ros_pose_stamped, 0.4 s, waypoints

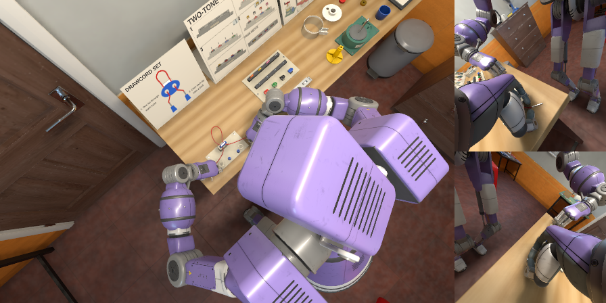R 333 -119 1, 0 0 -100, -20 98 0, 0, tips 18 38 107, 19 52 109, 7 44 66, -10 41 59. L 355 124 2, 0 0 -100, 40 92 0, 6, tips 17 -32 106, 18 -62 108, 6 -43 74, -10 -40 66. Base. Camera 229 145 1038, 14 -13 -98, -68 -73 0
right_pose: {position: {x: 0.3326, y: -0.1188, z: 0.0011}, orientation: {x: -0.100, y: 0.995, z: 0.002, w: 0.000}}
right_gripper: {position: 0.0000}
right_thumb: {thumb_x: 0.0175, thumb_y: 0.0380, thumb_z: 0.1070}
right_index: {index_x: 0.0193, index_y: 0.0516, index_z: 0.1088}
right_middle: {middle_x: 0.0068, middle_y: 0.0437, middle_z: 0.0663}
right_ring: {ring_x: -0.0098, ring_y: 0.0414, ring_z: 0.0594}
left_pose: {position: {x: 0.3546, y: 0.1238, z: 0.0025}, orientation: {x: 0.204, y: 0.979, z: 0.000, w: 0.001}}
left_gripper: {position: 0.0058}
left_thumb: {thumb_x: 0.0174, thumb_y: -0.0318, thumb_z: 0.1063}
left_index: {index_x: 0.0178, index_y: -0.0620, index_z: 0.1081}
left_middle: {middle_x: 0.0063, middle_y: -0.0433, middle_z: 0.0739}
left_ring: {ring_x: -0.0099, ring_y: -0.0400, ring_z: 0.0659}
base: {forward: 0.0000, left: 0.0000, turn_left: 0.000}

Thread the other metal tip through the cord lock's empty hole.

right_pose: {position: {x: 0.3320, y: -0.1200, z: -0.0023}, orientation: {x: -0.100, y: 0.995, z: 0.001, w: 0.001}}
right_thumb: {thumb_x: 0.0172, thumb_y: 0.0358, thumb_z: 0.1070}
right_index: {index_x: 0.0190, index_y: 0.0536, index_z: 0.1088}
right_middle: {middle_x: 0.0068, middle_y: 0.0426, middle_z: 0.0663}
right_ring: {ring_x: -0.0098, ring_y: 0.0414, ring_z: 0.0604}
left_pose: {position: {x: 0.3546, y: 0.1239, z: 0.0025}, orientation: {x: 0.204, y: 0.979, z: 0.000, w: 0.001}}
left_gripper: {position: 0.0063}
left_thumb: {thumb_x: 0.0174, thumb_y: -0.0316, thumb_z: 0.1065}
left_index: {index_x: 0.0175, index_y: -0.0618, index_z: 0.1081}
left_middle: {middle_x: 0.0063, middle_y: -0.0434, middle_z: 0.0736}
left_ring: {ring_x: -0.0099, ring_y: -0.0400, ring_z: 0.0658}
